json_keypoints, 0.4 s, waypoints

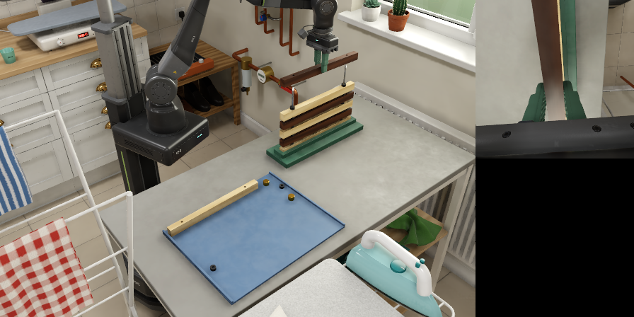R 552 311 326, 3 -4 -100, -95 32 -4, 21. Base. Camera 1261 -1156 1146, -48 64 -60, 82 57 -4
{"arm": {"points": [548.5, 316.1, 445.7, 572.0, 304.8, 326.7, 532.8, 318.0, 324.9]}, "base": [0.0, 0.0, 0.000]}

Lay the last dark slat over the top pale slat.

{"arm": {"points": [546.6, 321.7, 438.8, 560.0, 313.6, 319.4, 541.1, 319.9, 318.5]}, "base": [-0.2, 0.2, 0.000]}
